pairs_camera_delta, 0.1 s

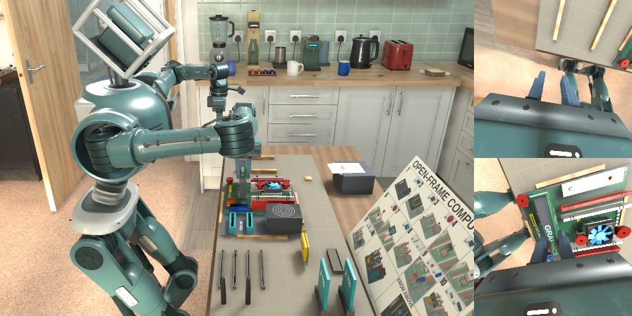R 20 53 1256, 0 91 42, 100 1 -2, 21. L -66 -126 1495, 0 91 42, -2 42 -91, 31. Base. Camera 683, 0 -91 -42

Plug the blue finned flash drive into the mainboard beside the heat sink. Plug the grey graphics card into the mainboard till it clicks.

R: position x=+0 y=+4 z=+2 rotation rx=+0.1 ry=+0.0 rz=-0.1 grip=-21 | L: position x=+0 y=+0 z=+0 rotation rx=+0.0 ry=+0.0 rz=+0.1
